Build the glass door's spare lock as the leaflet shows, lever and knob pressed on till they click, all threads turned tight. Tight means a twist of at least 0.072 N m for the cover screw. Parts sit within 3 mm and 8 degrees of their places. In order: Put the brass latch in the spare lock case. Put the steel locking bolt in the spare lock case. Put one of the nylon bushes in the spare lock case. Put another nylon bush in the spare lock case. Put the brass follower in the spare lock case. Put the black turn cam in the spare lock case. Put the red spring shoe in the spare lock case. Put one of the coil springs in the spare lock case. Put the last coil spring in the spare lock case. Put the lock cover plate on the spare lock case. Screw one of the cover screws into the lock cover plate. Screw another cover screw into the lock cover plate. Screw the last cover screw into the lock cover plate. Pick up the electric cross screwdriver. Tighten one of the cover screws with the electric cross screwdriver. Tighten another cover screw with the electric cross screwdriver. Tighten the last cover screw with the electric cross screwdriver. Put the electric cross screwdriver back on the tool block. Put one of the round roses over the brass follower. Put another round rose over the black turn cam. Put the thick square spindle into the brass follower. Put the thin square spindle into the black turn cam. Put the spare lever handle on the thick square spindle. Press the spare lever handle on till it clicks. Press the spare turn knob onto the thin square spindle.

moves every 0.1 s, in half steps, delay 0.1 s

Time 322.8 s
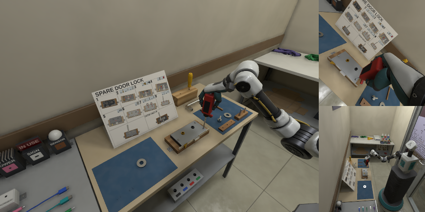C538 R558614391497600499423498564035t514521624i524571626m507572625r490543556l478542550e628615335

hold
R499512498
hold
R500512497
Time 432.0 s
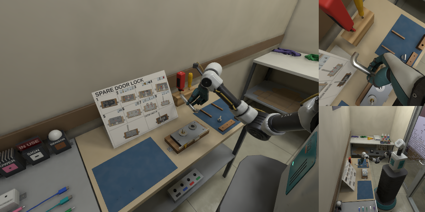C538 R540629413431566472545570555014t515532624i524561625m507562625r490542556l478542551e614621364

R460482398446472535500
R460488415444478536500
R459490438443486537500t503516495m499492496r500501499
R457492465442496540500
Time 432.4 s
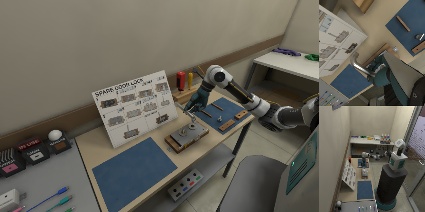C538 R533625395426537444521592533014t515532624i524561625m507562625r490542556l478542551e623616367

R457494492446508542500
R463504510457512536500
R475518513472510526500
R484528509485506513500
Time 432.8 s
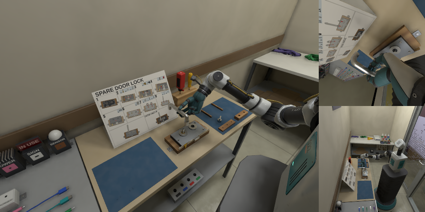C538 R524623393419495441495600497014t515532624i524561625m506561625r490543556l478542551e625615368

R492530503
R497524500
hold
hold
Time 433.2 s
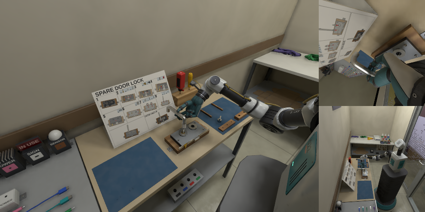C538 R524628394419492442493600495014t515532624i524561625m506561625r490543556l478542551e624617366

hold
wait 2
R499506498501502502500t501516495
R497510500
R496512498503502500500
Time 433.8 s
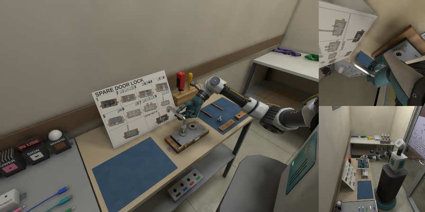C538 R524628394418492443493600495014t515532624i524561625m506561625r490543556l478542551e624618366

R496512498503502500500
R498512497503502500500
R499510498503502500500
R499508498
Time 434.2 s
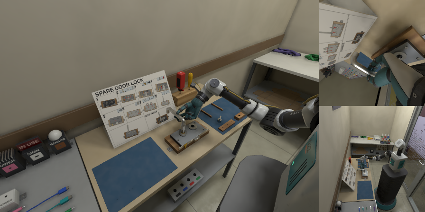C538 R523631394418492444492600497014t515532624i524561625m506561625r490543556l478542551e624619364

R500508497
R500508497
R502508499
R499508498
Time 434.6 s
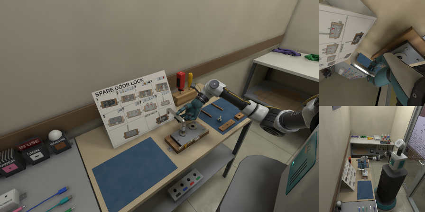C538 R523632394417492444492600497014t515532624i524561625m506561625r490543556l478542551e624619364

R499506498
R499506498
R499506498
hold
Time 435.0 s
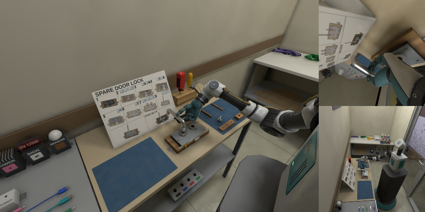C538 R523633394417492444492600497014t515532624i524561625m506561624r490543556l478542551e624620363

hold
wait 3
R499506498
R500510497
R500512497
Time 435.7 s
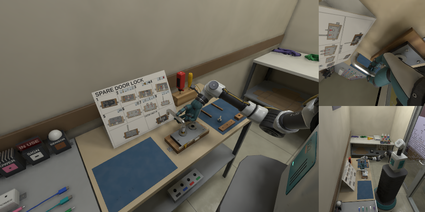C538 R523634394417492444492600498014t515532624i524561625m506561624r490543556l478542551e623620363

R500510497
R499510498
R499510498
hold
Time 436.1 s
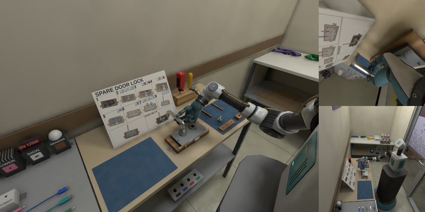C538 R523636394417492444492600497014t515532624i524561625m506561624r490543556l478542551e623621362

hold
R500502497
hold
hold
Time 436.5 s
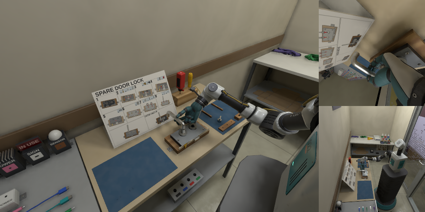C538 R523637394417492444493600497014t515532624i524561625m506561624r490543556l478542551e623621362

Rt500516495m500493497
Rt500508498i499495499m500496499
Rt501500500i500499500m500499500
Rt500498500i500502500m500502500
Rt500496500i500504500m500504500
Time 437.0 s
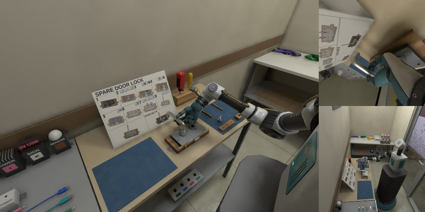C538 R523637394417492444493600497016t516531624i524562626m506562625r490543556l478542551e623621362

Rt499490500i500510500m500510500r500499502l500499501
Ri500510499m500511500r500497503l500500503
Rt500494500i499508499m500507500r500498506l500499504
Ri500502499m500502500r500499504
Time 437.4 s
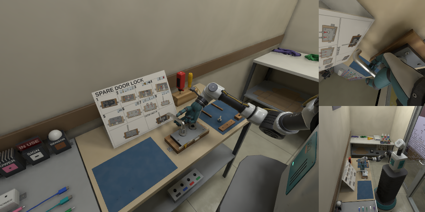C538 R523637394417492444492600498035t515522624i524573625m506573625r490541558l478541553e623621362

Ri500499500m500499500l501498505
Rr500500502l501498503
R504502502i500498500r500500502l501499503
R513502508i500499500r500500502
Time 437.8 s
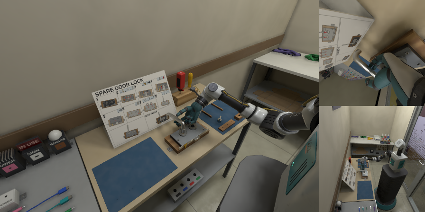C538 R523637394417492444492600498036t515521624i524573625m506573625r490540562l478539558e623621362

R522502513r500500502
R525502514r500500502l500500501
R527496517t500493500i500507500m500507500r500500502
R531486519
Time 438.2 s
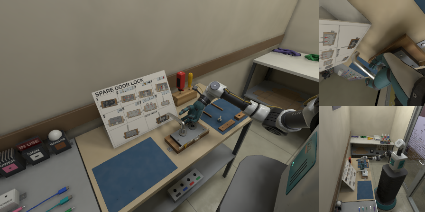C538 R528637397417492444492600498036t515521624i524573625m506573625r490540565l478539559e626619364

R537470523t500489500i500511500m500511500
R539454523t500487500i500512500m500512500
R535444521t500490500
R526446515m500505500
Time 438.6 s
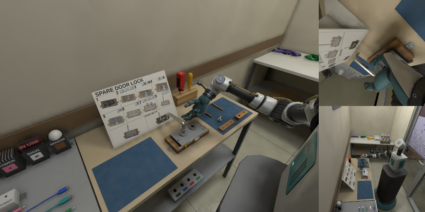C538 R536628402417493444493600498067t515506624i524588625m506588625r490540566l478539560e635608370

R517456510
R511470505
R507482502
hold
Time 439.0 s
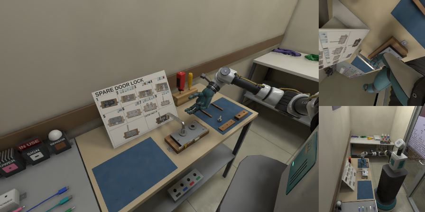C538 R539621404417493444493600498070t515504624i524589625m506589625r490540566l478539560e639602373

hold
hold
Rt505502501i500503500m500501500
Rt530518500i500512498m500511501r500499505l501500501
Rt552544488i502534488m500532498r498509535l500501516
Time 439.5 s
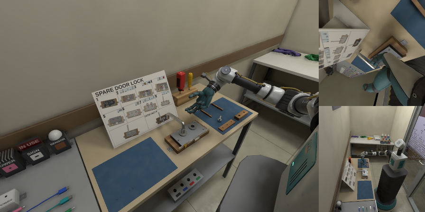C538 R539621404417492444492600498070t524508626i524593625m506592626r490540567l479539560e639602373

Rt550566469i502545477m499546490r494551554l492522540
Rt520575455i502538476m498545481r493595532l482563537
Rt491559461m498532480r493589501l481577511
Rt481535476i501508492m499516487r499551482l486558488
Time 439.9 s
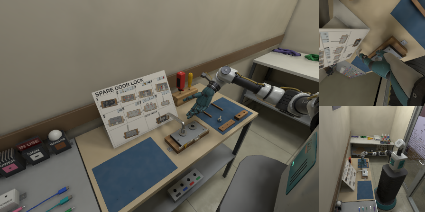C538 R539621404417492444492600498039t570589584i526640600m505646609r483624615l463594603e639602373

Rt488515489m500507493l496527484
Rt493506496i500502498r500509491l501509492
R498480494501498502500t497501500r500507493l502504496
R497442490505496504500t498500501l501502497
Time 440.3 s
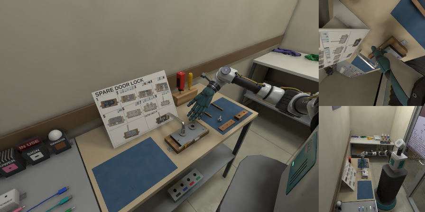C538 R539621404417492444492600498029t557604573i527643597m505653603r482641601l460621587e639602373

R496428481517488510500l500502497
R494454475533474521500
R490484470542466531500
R488496467545462534500
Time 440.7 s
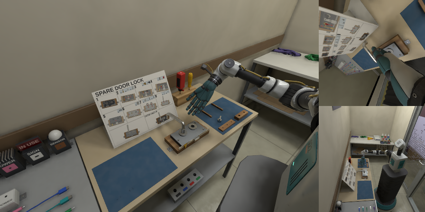C538 R538610400426494433481598511030t556604574i527644597m505653602r483644598l461621588e642596376

R491498464546462533500
R491498464546464533500
R490498463548464535500
R491498464548464535500
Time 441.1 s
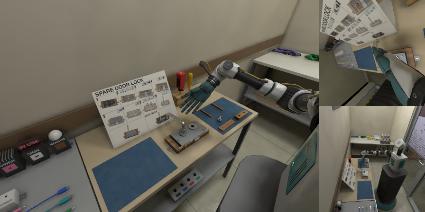C538 R537609392447503415453582532030t556604574i527644597m505653602r483644598l461620588e640599375

R494498465548464535500
R494498465548464535500
R492496466548464535500
R492496469548466535500
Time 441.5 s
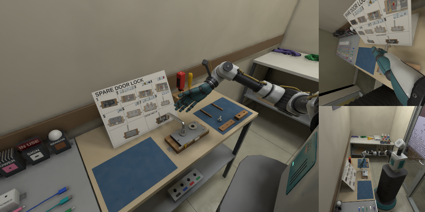C538 R537609385467521408426555539030t556604574i527644597m505653602r483644598l461620588e638601374

R494496472548466535500
R494496472549466536500
R493496473548466535500
R491496474549466536500
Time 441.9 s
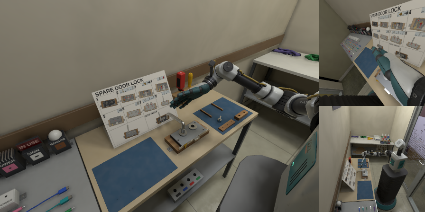C538 R537609380480545413408521532030t556604574i527644597m505653602r483644598l461620588e637603374

R489496475547468537500
R489496478547468537500
R489498481548468535500
R487498482549468536500
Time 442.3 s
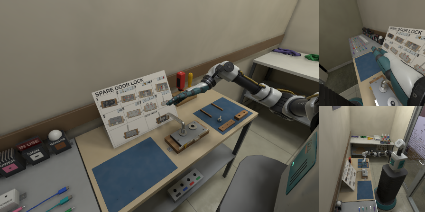C538 R535609376484567428401488511030t556604574i527644597m505653602r483644598l461620588e634605373

R485498483547470537500
R485498483550470538500
R485500486549470536500
R483500487549470536500
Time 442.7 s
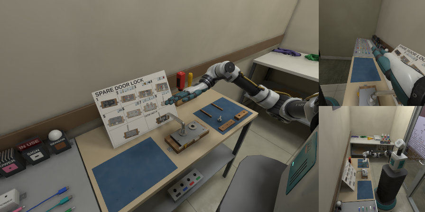C538 R531609374476585453411461477030t556604574i527644597m505653602r483644598l461620588e631608372

R482510489545472534500
R485524489541476532500
R488556491529482523500
R494592495
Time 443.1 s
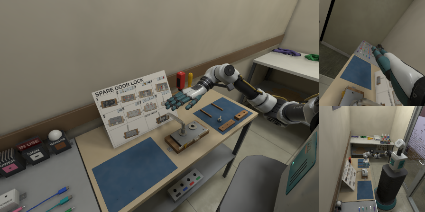C538 R528614373463588472427453451030t556604574i527644597m505653602r483644598l461620588e629613369

R498618497504498502500
R499628498
R500612500
R500588497
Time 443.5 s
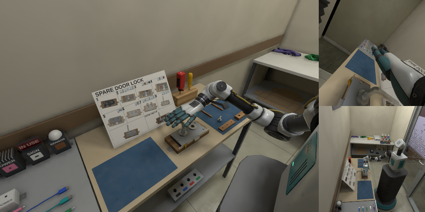C538 R528638373462588473428453449030t556604574i527644597m505653602r483644598l461620588e626624357

R500560497
R499540498
R499524498
hold
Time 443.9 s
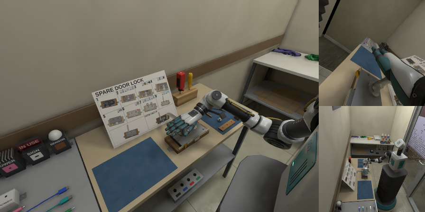C538 R528647372462588473428453449030t556604574i527644597m505653602r483644598l461620588e625627353

hold
hold
R500510500
R500518500
R500522500
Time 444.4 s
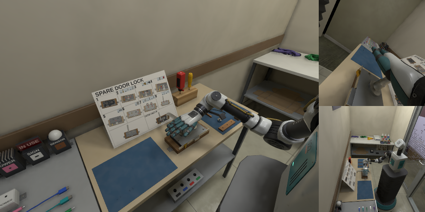C538 R528648373462588473428453449030t556604574i527644597m505653602r483644598l461620588e625627353

R499520498501500502500
R499516498
R499512498
R497508500
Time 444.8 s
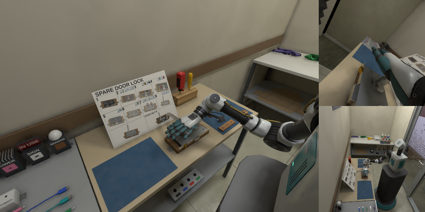C538 R528652373461588473428453449030t556604574i527644597m505653602r483644598l461620588e624628352

R499506498
hold
hold
R499504498
hold
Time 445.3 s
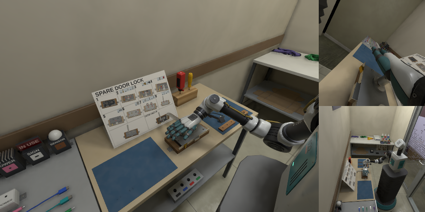C538 R528652373461588474428453449030t556604574i527644597m505653602r483644598l461620588e624628351

hold
R499504498
R499506498
hold
R502506496
R502506493
R502508493
R502508493
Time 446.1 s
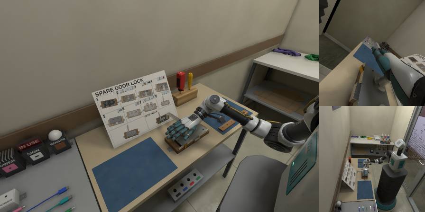C538 R528653372461588474428453449030t556604574i527644597m505653602r483644598l461620588e624628351

R502508493
R502506493
hold
R501508494
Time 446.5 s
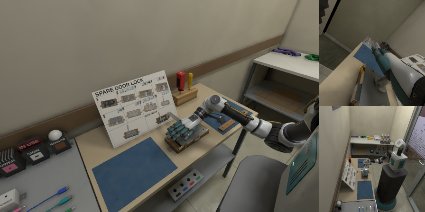C538 R528653372461588474428453449030t556604574i527644597m505653602r483644598l461620588e625628351

hold
hold
hold
R502514496
R502520496
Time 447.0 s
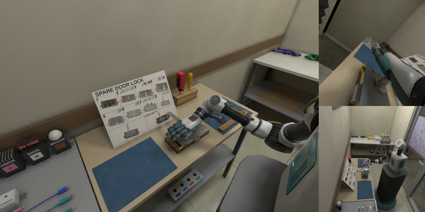C538 R528653372461588474428453449030t556604574i527644597m505653602r483644598l461620588e625628350

R502522496
R504524495496500498500
R504526495
hold
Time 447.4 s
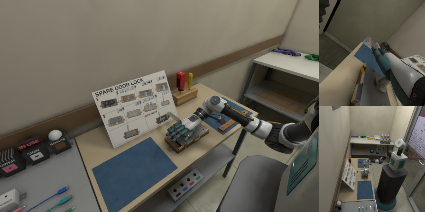C538 R528653372461589475429454448030t556604574i527644597m505653602r483644598l461620588e625629350

R504526492
hold
R504528492
hold
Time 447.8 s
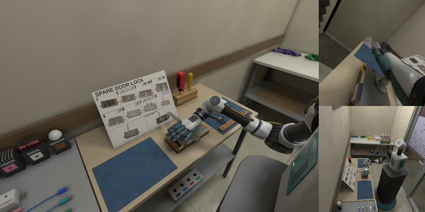C538 R528653372461589476429454447030t556604574i527644597m505653602r483644598l461620588e624629350

hold
hold
hold
R504528495
hold
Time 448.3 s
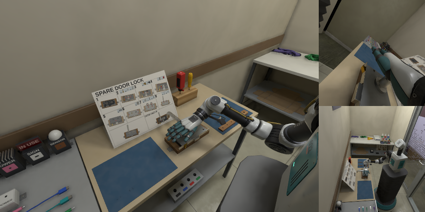C538 R528653372461589476429454447030t556604574i527644597m505653602r483644598l461620588e625629350

hold
hold
R504524495
R504518495
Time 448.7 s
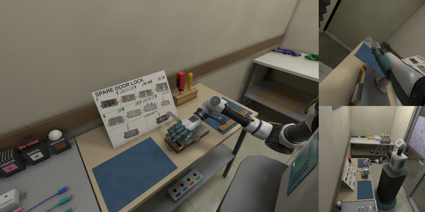C538 R528654372460589477429454447030t556604574i527644597m505653602r483644598l461620588e625629350

R504512495
R502506496
R502500496
R502494496
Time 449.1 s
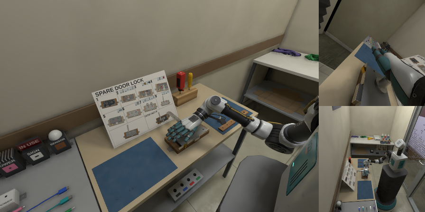C538 R529653371462589475428454448030t556604574i527644597m505653602r483644598l461620588e625629350

R500484497
R499474498
R499464498
R499456498
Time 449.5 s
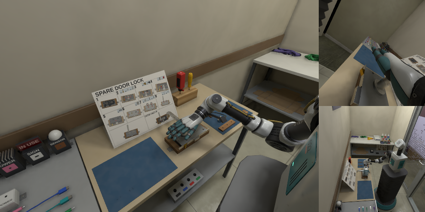C538 R529650371462588473428453449030t556604574i527644597m505653602r483644598l461620588e626627352

R499450498
R499446498
R499454498
R499466498
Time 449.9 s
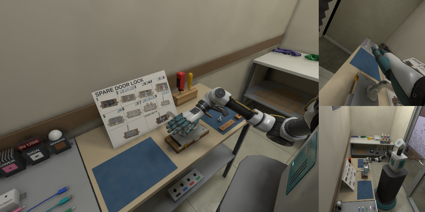C538 R529639371462588473428453449030t556604574i527644597m505653602r483644598l461620588e628624356

hold
R500496497
hold
hold
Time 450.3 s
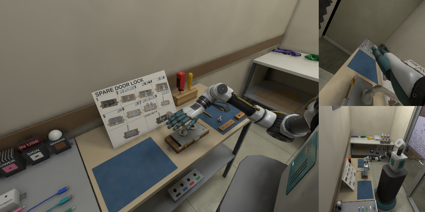C538 R529635371462588473428453449030t556604574i527644597m505653602r483644598l461620588e629622358

hold
Rt503498501i500498502
Rt519481512i499490511m500494506r500492508l499501499
Rt521453530i498480519m501480516r502453523l502481513
Rt500424544i498472521m501464520r505410505l511440512
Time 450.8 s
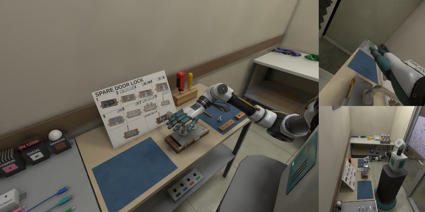C538 R529635371462588473428453449034t567595580i526638603m505650606r483639603l461620589e629622358

Rt456410540i498474517m501463516r507410465l517422483
Rt441427521i499481510m501474507r506445449l513443460
Rt457456503l510478461
Rt482481497l505498482
